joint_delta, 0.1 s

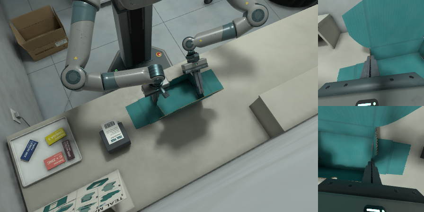R joints 67 35 -86 113 67 -88 77, 529 -138 896, 4 0 -100, 1 -100 0, 2. L joints 71 30 -116 125 1 -89 111, 594 103 913, 82 -5 -57, -5 -100 1, 2. Torso joints 802. Base. Camera 971 -382 2084, -31 19 -93, 42 91 5

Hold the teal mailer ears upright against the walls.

R498501499502494502503498 L449481450483334432526498 T499 B500500500
